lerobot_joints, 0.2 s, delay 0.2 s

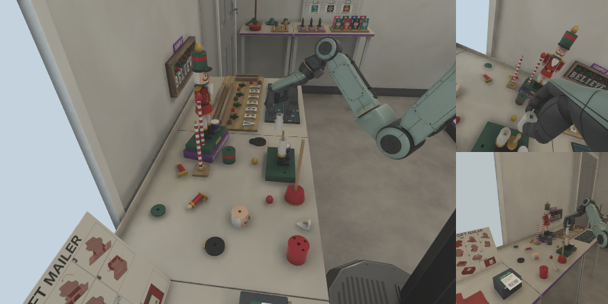R joints 43 15 113 28 -99 -19, 529 -255 222, 3 18 -98, 99 -15 0, 19, tips 19 36 149, 30 74 150, 8 74 149, -14 51 68. Torso joints 732. Base. Camera 514 651 739, 18 -77 -61, -98 -20 -3
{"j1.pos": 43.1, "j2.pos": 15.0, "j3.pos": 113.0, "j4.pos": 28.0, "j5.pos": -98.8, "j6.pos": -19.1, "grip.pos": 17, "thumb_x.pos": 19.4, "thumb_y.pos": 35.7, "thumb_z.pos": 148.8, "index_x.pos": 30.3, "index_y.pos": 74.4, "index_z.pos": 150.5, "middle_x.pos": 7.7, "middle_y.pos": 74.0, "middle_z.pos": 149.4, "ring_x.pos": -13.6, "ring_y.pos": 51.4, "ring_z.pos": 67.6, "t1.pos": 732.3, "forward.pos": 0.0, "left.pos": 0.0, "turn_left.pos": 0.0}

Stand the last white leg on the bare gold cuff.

{"j1.pos": 43.7, "j2.pos": 11.4, "j3.pos": 117.6, "j4.pos": 25.7, "j5.pos": -97.3, "j6.pos": -18.0, "grip.pos": 4, "thumb_x.pos": 21.9, "thumb_y.pos": 52.0, "thumb_z.pos": 143.7, "index_x.pos": 28.4, "index_y.pos": 62.5, "index_z.pos": 146.6, "middle_x.pos": 7.6, "middle_y.pos": 69.0, "middle_z.pos": 147.6, "ring_x.pos": -13.6, "ring_y.pos": 50.6, "ring_z.pos": 68.1, "t1.pos": 732.4, "forward.pos": 0.1, "left.pos": 0.0, "turn_left.pos": 0.0}
